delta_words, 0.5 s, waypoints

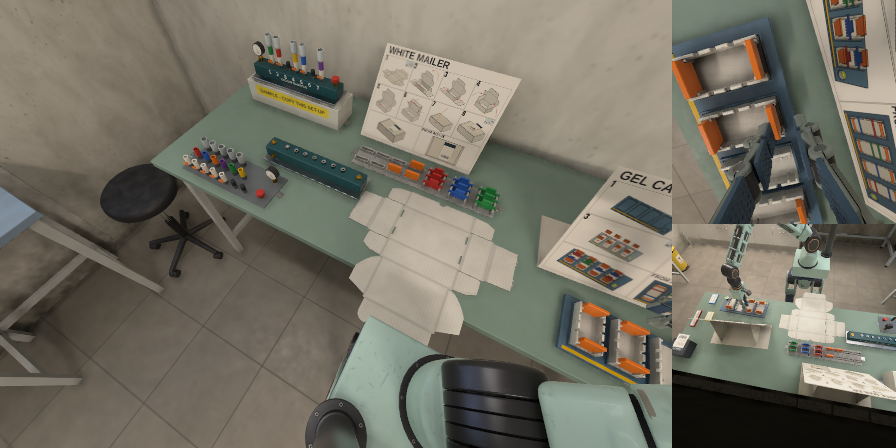R 707 591 124, 0 100 -1, 51 1 86, 24. Base. Camera 702, 0 86 51, 100 0 0

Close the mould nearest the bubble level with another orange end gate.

R left 155 up 1 away 120 ccw 1 tipleft 1
